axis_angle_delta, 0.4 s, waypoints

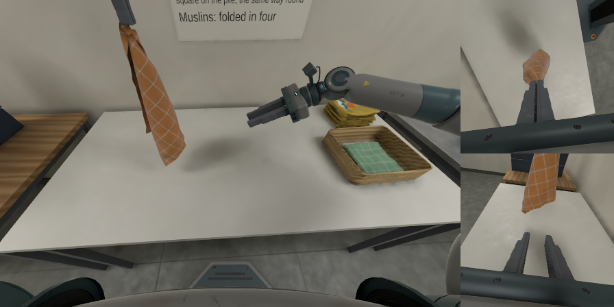R 573 -72 249, 2 88 -47, 100 -2 0, 31. L 572 220 514, 0 0 -100, -100 9 0, 1. Base. Head 0 49. Camera 133 0 576, 66 0 -75, 0 -100 0

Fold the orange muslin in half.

right position: 0.0 0.1 0.1
left position: 1.0 -5.5 0.5; rotation: -0.09 -0.05 0.99 3.8; gripper: 0.0
base: 0.0 0.0 0.0
head: 0.0 -0.2
